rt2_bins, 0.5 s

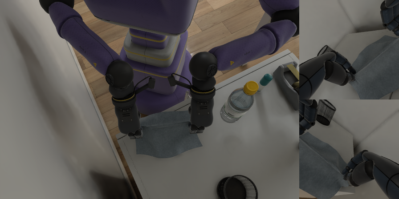R 575 158 854, 0 -1 -100, 92 39 0, 0, tips 17 33 105, 26 40 105, 7 40 105. L 507 319 854, -1 -1 -100, -92 -38 1, 0, tips 17 -32 106, 26 -43 107, 7 -43 107. Camera 711 299 1516, -34 -19 -92, -32 94 -8

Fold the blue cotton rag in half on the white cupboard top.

0 124 123 149 130 124 127 255 128 128 128 128 128 128 128 128 128 118 119 149 130 124 128 255 128 128 128 128 128 128 128 128 128
